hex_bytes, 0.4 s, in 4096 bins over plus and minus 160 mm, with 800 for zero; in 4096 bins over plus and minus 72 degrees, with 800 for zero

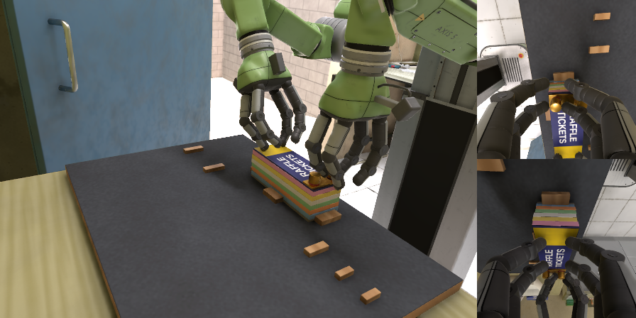R 84 237 581, 29 86 -43, 83 0 56, 24, tips 18 -20 147, 18 20 147, -18 20 147, -18 -20 147. L 165 240 472, -1 100 0, -90 0 -43, 18, tips 18 17 147, 18 -17 147, -18 -18 147, -18 15 146. Base. Camera 1235, 2 43 90, 100 -6 0

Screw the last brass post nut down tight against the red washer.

8017F97FF800800800C648008008008008008008008008008008008007B674E7FA7FC7F828FDAE80080080080080080080080080080080D805800800800
